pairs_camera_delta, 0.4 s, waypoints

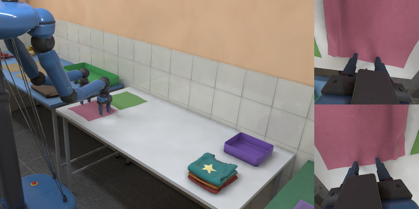R -366 52 2132, -5 91 41, 70 -26 67, 52. L -535 -22 2279, -5 91 40, -70 25 -67, 52. Base. Camera 953, 5 -91 -40

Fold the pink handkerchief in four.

R: position x=+0 y=+11 z=+5 rotation rx=+0.1 ry=+0.0 rz=+0.0 | L: position x=+0 y=+11 z=+5 rotation rx=+0.1 ry=+0.1 rz=+0.0 | base forward=+0 left=+0 turn_left=+0.0
